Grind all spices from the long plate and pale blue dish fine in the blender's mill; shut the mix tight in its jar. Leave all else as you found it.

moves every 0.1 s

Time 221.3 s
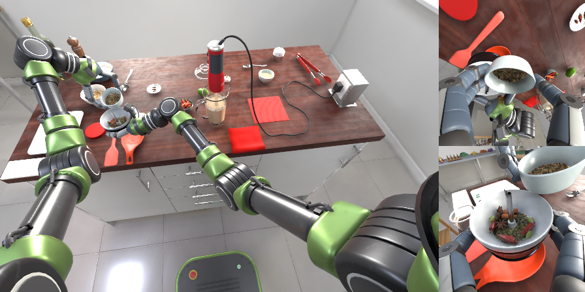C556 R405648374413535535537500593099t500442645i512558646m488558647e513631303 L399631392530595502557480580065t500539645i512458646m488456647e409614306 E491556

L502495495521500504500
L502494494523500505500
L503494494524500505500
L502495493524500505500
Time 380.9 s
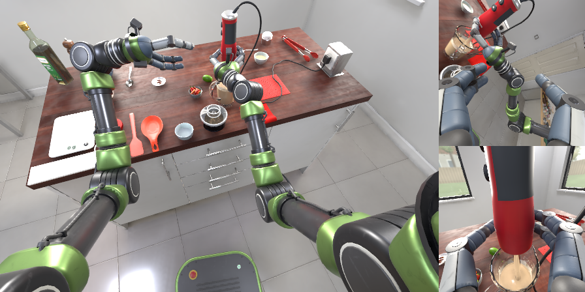C556 R510605432505500600600497495050t500470644i512537647m488536647e545640298 L477577384588531535545422456080t500549646i512452647m488452647e434624302 E491556

R500524498
R501517498
R501509498
hold
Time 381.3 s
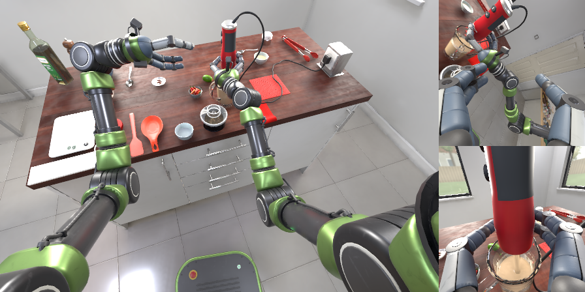C556 R510611432504500600600497495050t500470644i512537647m488536647e545641296 L477577384588531535545422456080t500549646i512452647m488452647e434624302 E491556

hold
hold
hold
hold
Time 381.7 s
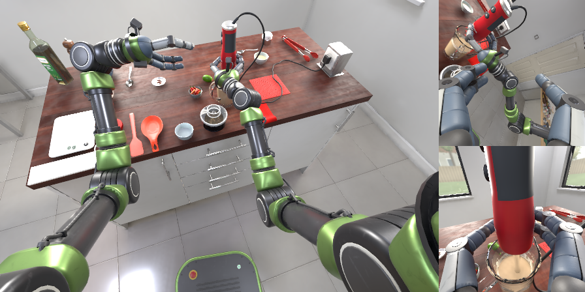C556 R510612432505500600600497495050t500470644i512537647m488536647e546641296 L477577384588531535545422456080t500549646i512452647m488452647e434624302 E491556

R500499498
R499502498
R499504498500500501500
R499505499
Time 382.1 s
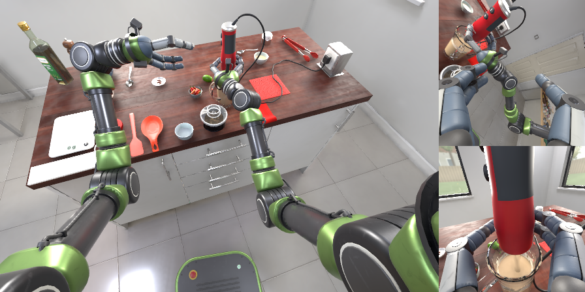C556 R510613432505500600600497495050t500470644i512537647m488536647e546641296 L477577384588531535545422456080t500549646i512452647m488452647e434624302 E491556

R500505499
R500507499
R500497498t500524492
hold
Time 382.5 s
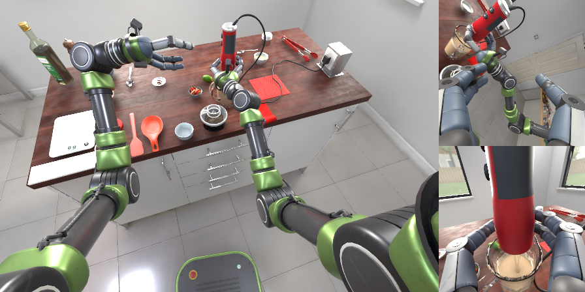C556 R510613432505499600600497495050t500470644i512538647m488536647e546641296 L477577384588531535545422456080t500549646i512452647m488452647e434624303 E491556

R500497499
hold
hold
hold
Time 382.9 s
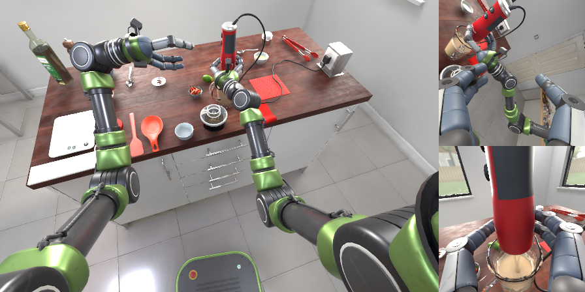C556 R510613432505500600600497495050t500470644i512538647m488536647e546641296 L477577384588531535545422456080t500549646i512452647m488452647e434624302 E491556

R500499498t500515496i500486498m500487498
R500499498t500503500i500497500m500498500
Rt500499500i500501500m500501500
Rt500498500i500502500m500502500
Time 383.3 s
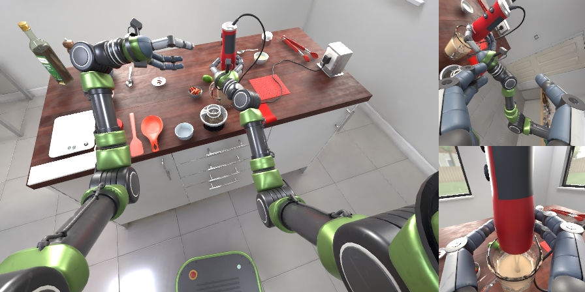C556 R510613432505500600600497495054t500468644i512539647m488538647e545641296 L477577384588531535545422456080t500549646i512452647m488452647e434624303 E491556

Rt500497500i500503500m500503500
Rt500491500i500506500m500506500
Rt500485501i500511500m500512500
Rt500487501i500508500m500508500
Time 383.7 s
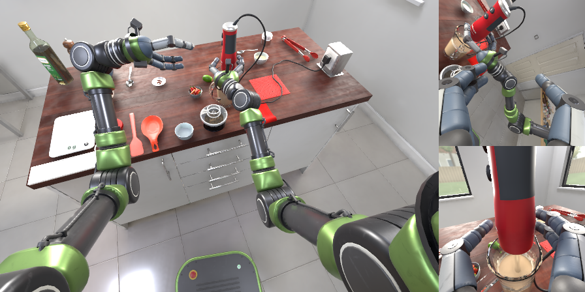C556 R510613432505500600600497495072t500457645i512547647m488546647e546641296 L477577384588531535545422456080t500549646i512452647m488452647e434624303 E491556

Ri500503500m500503500
Ri500499499m500499499
hold
hold
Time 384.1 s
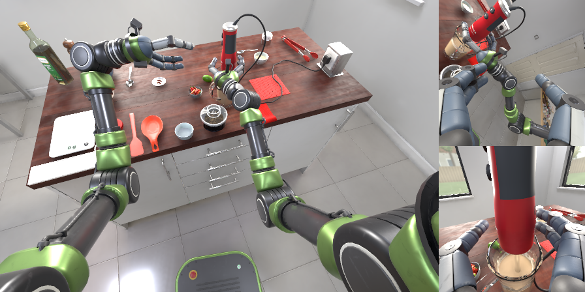C556 R510613432505500600600497495078t500452645i512547646m488547646e546641296 L477577384588531535545422456080t500549646i512452647m488452647e434624303 E491556

R501499498
hold
hold
R500499498
